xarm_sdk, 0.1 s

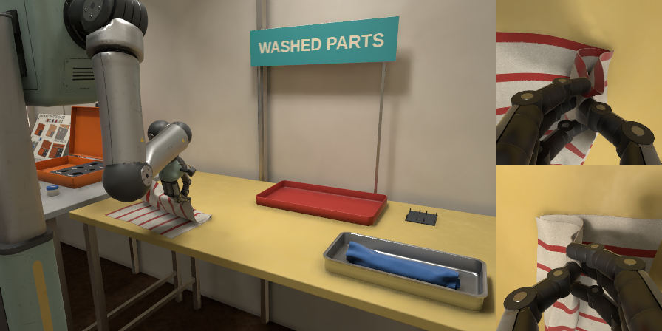R 340 -142 902, 32 1 -95, -95 0 -32, 0, tips 0 -7 144, 23 -3 143, 0 9 149, -23 -4 143. L 398 124 907, 27 0 -96, 96 -1 27, 0, tips 0 8 145, 23 2 143, 0 -10 149, -23 6 143. Base. Camera -477 -919 1281, 82 52 -24, 53 -85 -2
right.set_servo_cartesian([339.7, -142.1, 901.7, -161.6, 0.3, -89.9])
right.set_gripper_position(0)
right.move_thumb(0.0, -6.9, 144.4)
right.move_index(23.0, -3.0, 143.0)
right.move_middle(0.0, 8.6, 148.7)
right.move_ring(-23.0, -4.0, 143.1)
left.set_servo_cartesian([398.4, 124.0, 907.4, 164.1, -0.1, 89.7])
left.set_gripper_position(0)
left.move_thumb(0.0, 7.6, 145.2)
left.move_index(23.0, 1.9, 143.2)
left.move_middle(0.0, -9.5, 148.9)
left.move_ring(-23.0, 6.2, 143.3)
base.move(0.0, 0.0, 0.0)

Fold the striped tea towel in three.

right.set_servo_cartesian([369.6, -142.3, 926.8, -160.2, -0.2, -89.9])
right.move_thumb(0.0, 7.0, 137.0)
right.move_index(23.0, -3.3, 142.9)
right.move_middle(0.0, -5.2, 142.8)
right.move_ring(-23.0, -5.2, 142.4)
left.set_servo_cartesian([410.3, 132.6, 929.3, 161.2, -0.2, 89.7])
left.move_thumb(0.0, -7.2, 137.5)
left.move_index(23.0, 2.3, 143.4)
left.move_middle(0.0, 6.4, 142.5)
left.move_ring(-23.0, 7.1, 142.6)
